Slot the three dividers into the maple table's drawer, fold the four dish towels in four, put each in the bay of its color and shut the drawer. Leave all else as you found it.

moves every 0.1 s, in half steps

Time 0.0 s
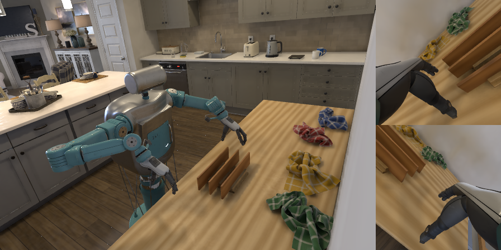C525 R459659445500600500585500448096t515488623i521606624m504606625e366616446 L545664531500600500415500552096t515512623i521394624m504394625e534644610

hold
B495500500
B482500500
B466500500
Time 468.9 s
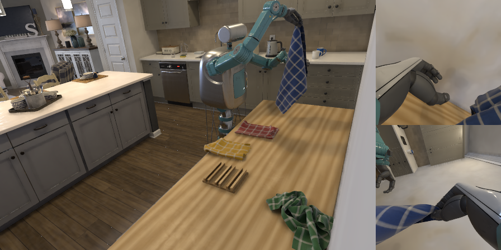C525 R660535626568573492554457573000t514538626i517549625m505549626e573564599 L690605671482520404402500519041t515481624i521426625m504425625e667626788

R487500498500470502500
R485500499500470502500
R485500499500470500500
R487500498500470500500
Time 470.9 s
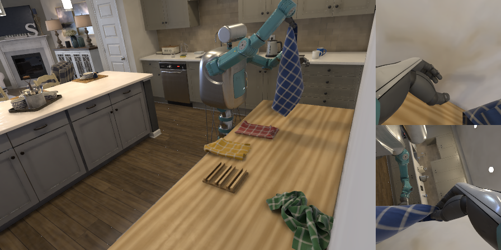C525 R651535627559573535499457590000t514537626i517549625m505548626e583557611 L690605671482520404402500519041t515481624i521426625m504425625e667626788

hold
hold
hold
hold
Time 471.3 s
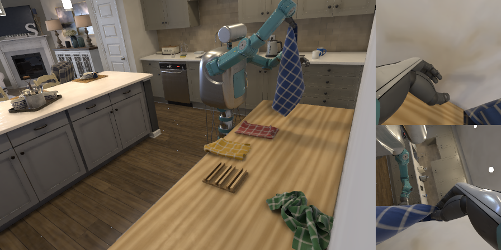C525 R651535627559573535499457590000t514537626i517549625m505548626e583557611 L690605671482520404402500519041t515481624i521426625m504425625e667626788

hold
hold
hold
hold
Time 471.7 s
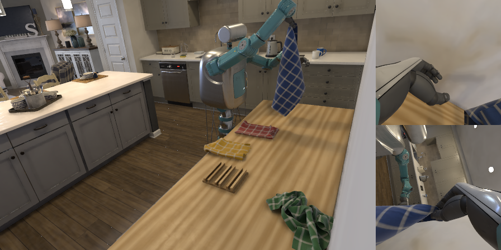C525 R651535627559573535499457590000t514537626i517549625m505548626e583557611 L690605671482520404402500519041t515481624i521426625m504425625e667626788

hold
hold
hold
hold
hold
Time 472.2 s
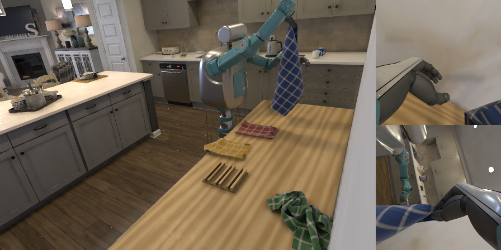C525 R651535627559573535499457590000t514537626i517549625m505548626e583557611 L690605671482520404402500519041t515481624i521426625m504425625e667626788

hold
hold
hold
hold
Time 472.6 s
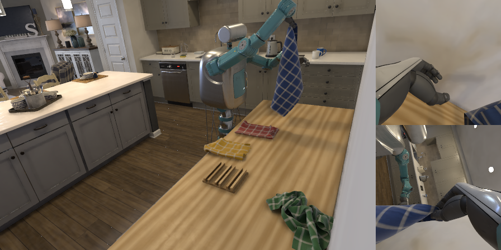C525 R651535627559573535499457590000t514537626i517549625m505548626e583557611 L690605671482520404402500519041t515481624i521426625m504425625e667626788

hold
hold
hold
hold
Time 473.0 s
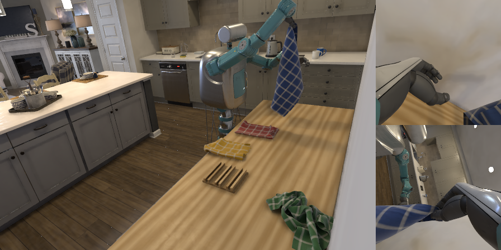C525 R651535627559573535499457590000t514537626i517549625m505548626e583557611 L690605671482520404402500519041t515481624i521426625m504425625e667626788

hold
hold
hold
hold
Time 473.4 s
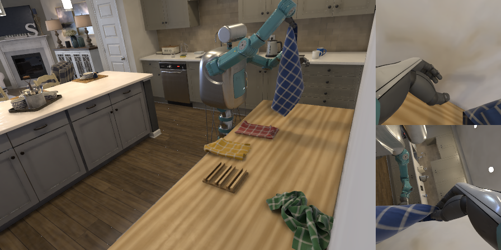C525 R651535627559573535499457590000t514537626i517549625m505548626e583557611 L690605671482520404402500519041t515481624i521426625m504425625e667626788

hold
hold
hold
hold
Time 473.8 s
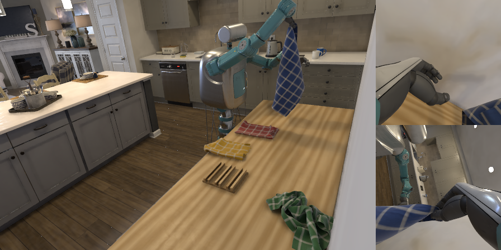C525 R651535627559573535499457590000t514537626i517549625m505548626e583557611 L690605671482520404402500519041t515481624i521426625m504425625e667626788

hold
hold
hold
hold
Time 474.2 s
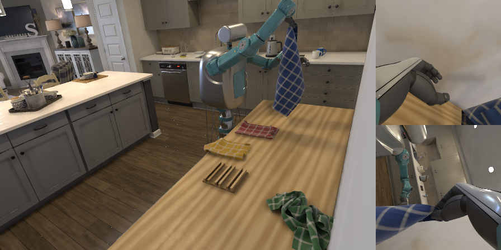C525 R651535627559573535499457590000t514537626i517549625m505548626e583557611 L690605671482520404402500519041t515481624i521426625m504425625e667626788

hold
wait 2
L501502496500504500500t500498500m500501500
L502502489500510500500
L503500481500518500500t500492499i499504500m500502500
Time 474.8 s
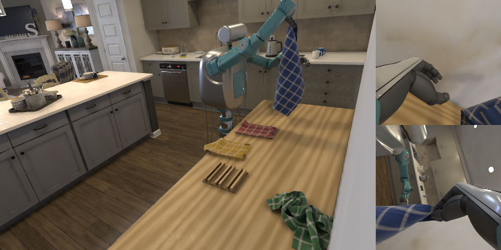C525 R651535627559573535499457590000t514537626i517549625m505548626e583557611 L690605670478520404402500522039t515480624i521426625m504426625e667625788

L503498475498526500500t500498500i500503500m500503500
L505500471498530500500t500494500i500503500
L506500468498532502500t500502500
L506498466498532502500t500497500i500502500m500501500
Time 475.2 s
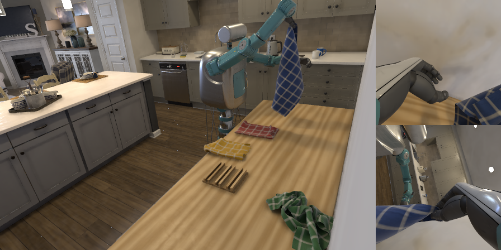C525 R651535627559573535499458591000t514537626i517549625m505548626e583557611 L690605664459519411409499542031t516475624i521429625m504429625e672618785

L508498466498530500500t500503500i500500501
L508498466498530500500e515506448
L506498466498532502500i500499500m500499500
L501500465498534502500
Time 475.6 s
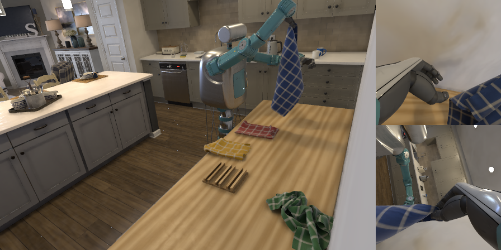C525 R651535627559573535499458591000t514537626i517549625m505548626e583557611 L691605657439517422421499561033t515477624i521429626m504429625e675617775

L498500466498534500500
L494500467496532501500
L490498467496532501500
L486498468498532502500
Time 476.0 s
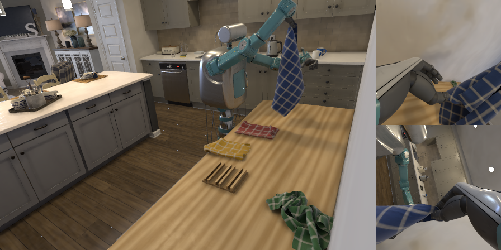C525 R651535627559573535499458591000t514537626i517549625m505548626e583557611 L689605651422515439439500579034t515478624i521429625m504428625e676621758

L481500467498532502500
L478500468498532502500
L474500470498532502500
L470500471500532502500
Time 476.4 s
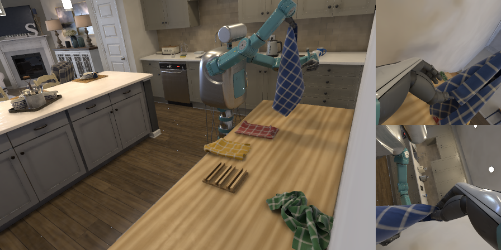C525 R651535627559573535499458591000t514537626i517549625m505548626e583557611 L684604645409512460459500591034t515478624i521429625m504428625e675618742

L466500472500530502500
L466498472498530502500
L469500475498528502500
L476500480500520502500
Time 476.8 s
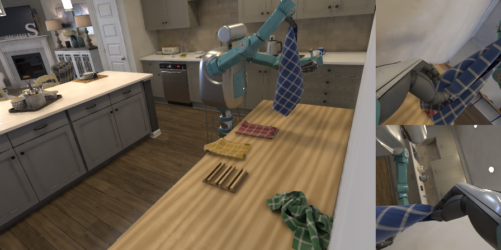C525 R651535627559573535499458591000t514537626i517549625m505548626e583557611 L676604640402510481481500598034t515478624i521429625m504428625e672611726

L486500488500512500500
L493500495500506500500
hold
hold
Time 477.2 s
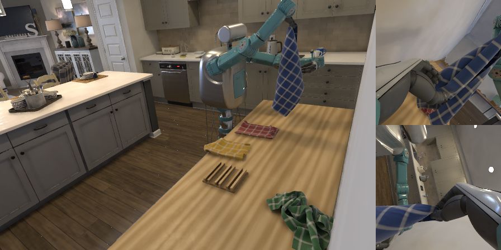C525 R651535627559573535499457591000t514537626i517549625m505548626e583557611 L674604639401510487486500599034t515478624i521429625m504428625e670608721

hold
hold
hold
hold
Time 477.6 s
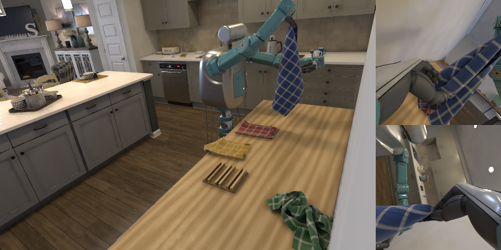C525 R651535627559573535499457590000t514537626i517549625m505548626e583557611 L674604639401510486486500599034t515478624i521429625m504428625e670608721

hold
hold
hold
hold
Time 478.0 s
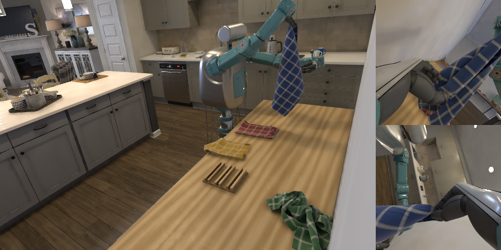C525 R651535627559573535499457590000t514537626i517549625m505548626e583557611 L674604639401510486486500599034t515478624i521429625m504428625e670608721

hold
hold
hold
hold
hold
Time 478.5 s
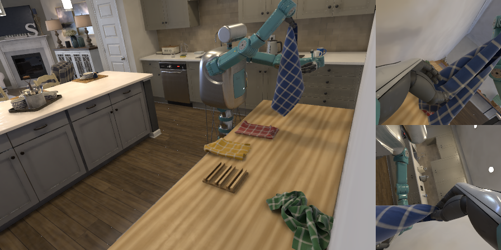C525 R651535627559573535499457590000t514537626i517549625m505548626e583557611 L674604639401510486486500599034t515478624i521429625m504428625e670608721

L500500498500502500500
L497502494
L493504487500504500500
L489508484500506500500
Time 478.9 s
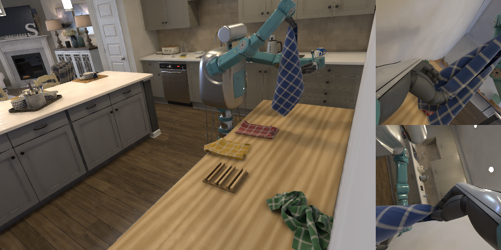C525 R651535627559573535499458591000t514537626i517549625m505548626e583557611 L673605637401510489489500599034t515478624i521429625m504428625e669606718

L486506482500506500500
L483508485500506498500
L482506489
L484506491500504500500
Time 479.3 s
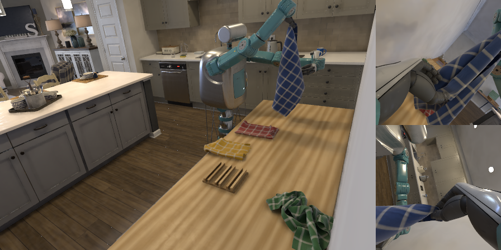C525 R651535627559573535499457590000t514537626i517549625m505548626e583557611 L670606634401510492492500600034t515478624i521429625m504428625e665601711

L482506493
L477502496
L478504502
L480502502
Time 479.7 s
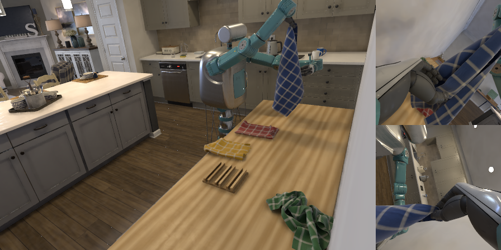C525 R651535627559573535499457590000t514537626i517549625m505548626e583557611 L666607634401510493493500600034t515478624i521429625m504428625e667609716

L486502501
L492502500
L496500501
L498500500
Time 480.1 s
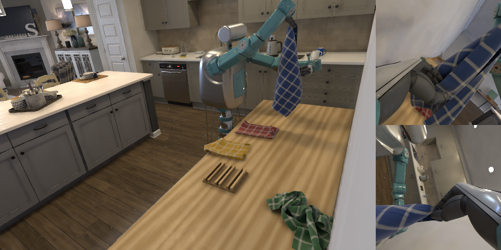C525 R651535627559573535499457590000t514537626i517549625m505548626e583557611 L664607634401510493493500600034t515478624i521429625m504428625e667612718

hold
hold
hold
hold
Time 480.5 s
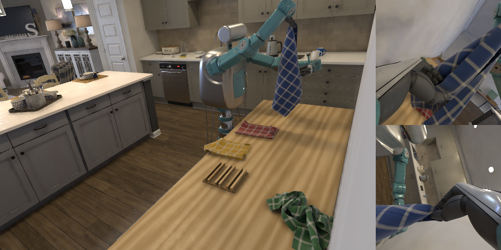C525 R651535627559573535499457590000t514537626i517549625m505548626e583557611 L664607634401510493493500600034t515478624i521429625m504428625e667612718

hold
hold
hold
hold
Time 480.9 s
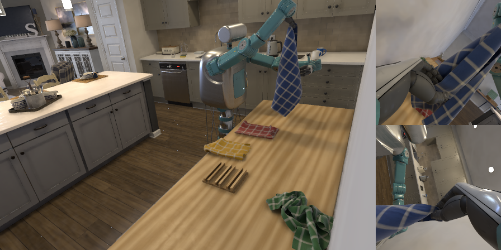C525 R651535627559573535499457590000t514537626i517549625m505548626e583557611 L664607634401510493493500600034t515478624i521429625m504428625e667612718

hold
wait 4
Lt500497500i500503500m500504500
L498500502t500496500i500504500m500505500
L495500505t500496500i500504500
